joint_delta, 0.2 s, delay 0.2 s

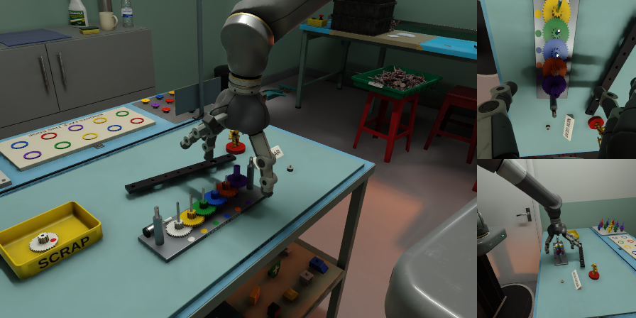R joints 42 41 59 115 -64 55 20, 565 47 94, 9 2 -100, 98 17 9, 142, tips 0 -84 176, 30 124 157, 0 81 178, -30 123 158. Torso joints 733. Base. Camera 34 471 493, 68 -55 -49, -62 -79 3

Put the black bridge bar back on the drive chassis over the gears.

R511478521483528532468472t500512500i500499501m500482500r500502498 B500500500
